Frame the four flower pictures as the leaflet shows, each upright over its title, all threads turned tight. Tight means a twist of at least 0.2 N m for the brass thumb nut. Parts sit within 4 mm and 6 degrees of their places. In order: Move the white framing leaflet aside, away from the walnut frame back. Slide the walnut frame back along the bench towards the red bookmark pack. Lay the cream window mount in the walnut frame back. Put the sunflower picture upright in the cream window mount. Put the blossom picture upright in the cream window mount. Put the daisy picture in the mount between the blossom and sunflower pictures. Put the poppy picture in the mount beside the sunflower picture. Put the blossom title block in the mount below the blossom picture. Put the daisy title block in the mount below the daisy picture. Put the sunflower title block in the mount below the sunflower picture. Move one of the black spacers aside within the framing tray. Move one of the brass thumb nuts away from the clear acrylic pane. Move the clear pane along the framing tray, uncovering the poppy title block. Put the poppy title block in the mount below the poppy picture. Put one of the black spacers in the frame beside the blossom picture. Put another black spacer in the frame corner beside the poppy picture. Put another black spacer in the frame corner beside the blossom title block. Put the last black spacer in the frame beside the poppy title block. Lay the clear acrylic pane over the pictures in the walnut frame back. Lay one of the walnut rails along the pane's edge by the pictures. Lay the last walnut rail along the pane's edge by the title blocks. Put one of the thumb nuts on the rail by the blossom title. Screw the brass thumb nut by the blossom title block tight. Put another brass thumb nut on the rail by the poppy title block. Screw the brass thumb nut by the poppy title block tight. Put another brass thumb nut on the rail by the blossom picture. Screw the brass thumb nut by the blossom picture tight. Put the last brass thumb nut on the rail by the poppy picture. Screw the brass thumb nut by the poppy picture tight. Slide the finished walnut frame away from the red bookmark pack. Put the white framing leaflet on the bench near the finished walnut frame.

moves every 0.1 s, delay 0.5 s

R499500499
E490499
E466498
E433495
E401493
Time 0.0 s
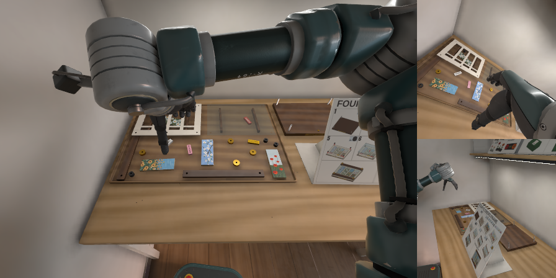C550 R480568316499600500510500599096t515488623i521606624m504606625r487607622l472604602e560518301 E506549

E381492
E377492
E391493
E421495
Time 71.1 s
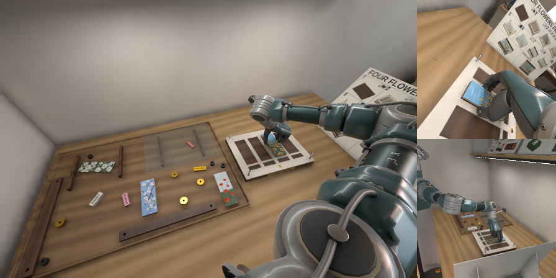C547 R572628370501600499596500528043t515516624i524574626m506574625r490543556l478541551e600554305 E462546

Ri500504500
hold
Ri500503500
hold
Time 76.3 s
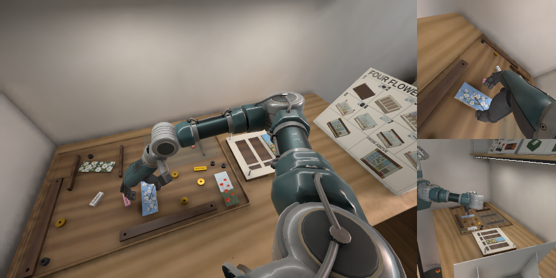C547 R450625311500600500405500469063t515508624i524586625m506586625r490540566l478539559e551567336 E462546

R500506498t500505500m500495500
R500503499t500504500i500495500m500495500
Rt500504500i500495500m500495500
Ri500495500m500495500
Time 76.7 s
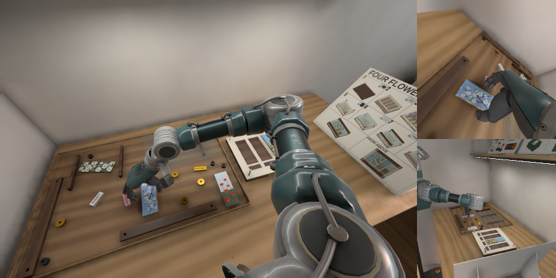C547 R450630311501600499405500469063t515508624i524586625m506586625r490540566l478539559e552569335 E462546

Rt500504500i500495500m500495500
Rt500505500i500495500m500495500
Ri500495500m500495500
Rt500501500i500499500m500495500
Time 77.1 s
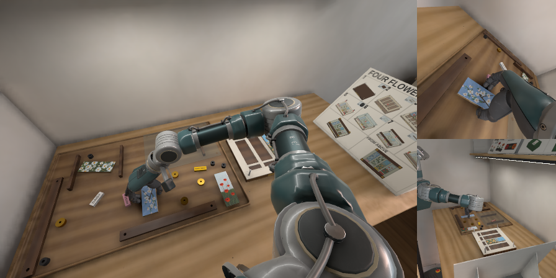C547 R450633311499600500405499469054t515512624i524581625m506581625r490540566l478539559e551570335 E462546

Rm500498500
R501500499t500506499i499497499r500500499
R501492499t500511499i499495499m500497499r500500497l501500498
R501482499t500513499i499493499m500495499
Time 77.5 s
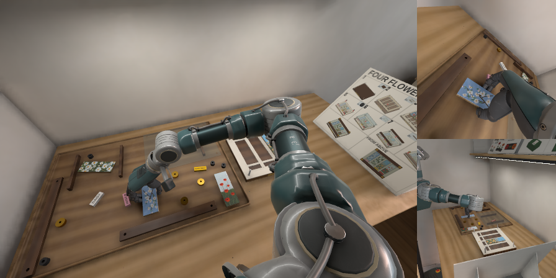C547 R450633312500600500405500469047t515513625i524575626m506576625r490540566l478539559e551570335 E462546

R501473500500501500500m500495498r500500497l501500497
R503468503500505499500t501513498i500492499m500494498r500500497e507483501
R509467512500513499500r500500497l501500498
R517469520500522500500r500500497l500500498
R525474527500531500500
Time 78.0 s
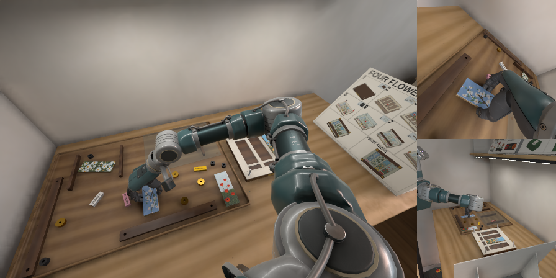C547 R450633312500600500405500469045t515514624i524573625m506574625r490540566l478539559e552570335 E462546

R530479531500537500500i499493499m499494499r500501497l500500498
R532486532500539500500
R532492530501540499500r500501498l500501498
R533497528500540499500
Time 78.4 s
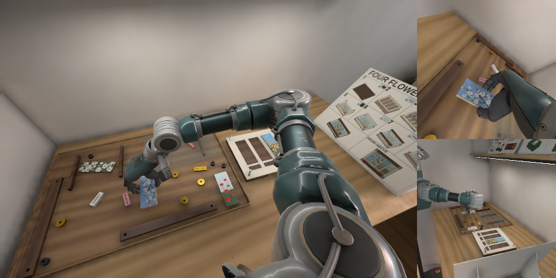C547 R452620314500600500402500478043t515515624i524573626m507573625r490540561l479539555e556564335 E462546

R534499527500540499500
R537500526501540499500r499501499l500501499
R537500523501540499500e514497492
R538500521500540499500e510495494
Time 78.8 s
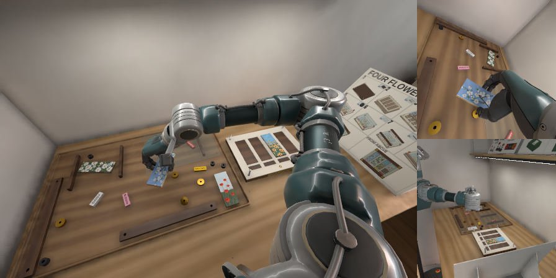C547 R465611327499600500404499529043t515515624i524573626m506573625r490541558l479540553e570560330 E462546

R538500520500539499500r500502499
R540500518500539499500
R541501516500540499500
R542501514500540498500
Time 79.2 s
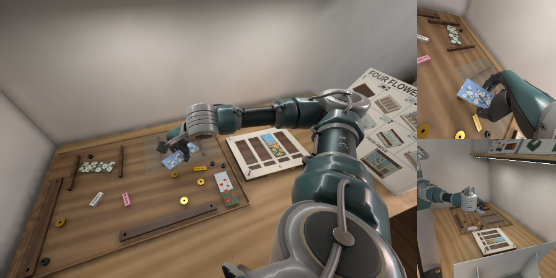C547 R478610338500600500431500573043t515515624i524573626m506573625r490541557l478541552e579559325 E462546

R542500513500540498500
R544501511500540499500
R545502509499540499500
R546503507499540499500
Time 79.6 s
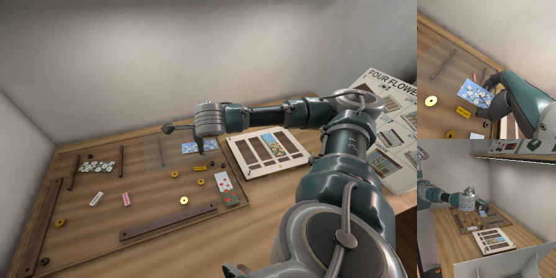C547 R494609348499600500483500599043t515515624i524573626m506573625r490543556l478541551e583557322 E462546

R546506506499540499500
R546512504500539499500
R543517502500536499500
R528523500499523499500
